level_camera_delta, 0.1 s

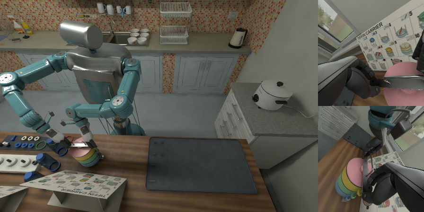R -563 782 405, 0 100 0, 87 0 -48, 31, tips 15 24 124, 21 70 125, 4 70 125. L -406 782 407, 0 100 0, -60 0 80, 31, tips 15 -24 124, 22 -70 125, 4 -70 125. Base. Camera 991, 0 74 67, 100 0 0

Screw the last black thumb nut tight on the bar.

R500501501500501500495t500504500i500497500m500496500 L500500500500500500493t500495500i500505500m500505500 B500500500
